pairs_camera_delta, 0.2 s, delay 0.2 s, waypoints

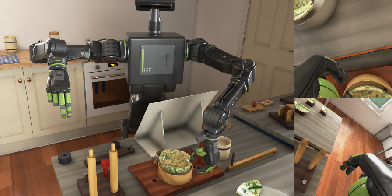R -289 38 915, -4 92 38, 31 38 -87, 72, tips 15 3 125, 24 90 126, 6 90 125, -10 40 66, -21 39 60. L 190 262 1011, -52 54 66, -60 -78 17, 25, tips 15 -26 124, 23 -67 126, 6 -67 125, -10 -40 66, -21 -40 59. Base. Camera 1483, 3 -93 -37

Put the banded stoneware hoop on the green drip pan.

R: position x=+0 y=+0 z=+0 rotation rx=-0.1 ry=+0.0 rz=+0.1 grip=+1 thumb thumb_x=+0 thumb_y=+0 thumb_z=+0 index index_x=+0 index_y=+1 index_z=+0 ring ring_x=+0 ring_y=+0 ring_z=+0 little little_x=+1 little_y=+1 little_z=-1 | L: position x=+83 y=-29 z=-1 rotation rx=-3.4 ry=+15.7 rz=+4.4 grip=+1 thumb thumb_x=+0 thumb_y=+0 thumb_z=+0 index index_x=+0 index_y=+0 index_z=+0 middle middle_x=+0 middle_y=+0 middle_z=+0 ring ring_x=+0 ring_y=+0 ring_z=+0 little little_x=+0 little_y=+0 little_z=+0 | base forward=+0 left=+0 turn_left=+0.0
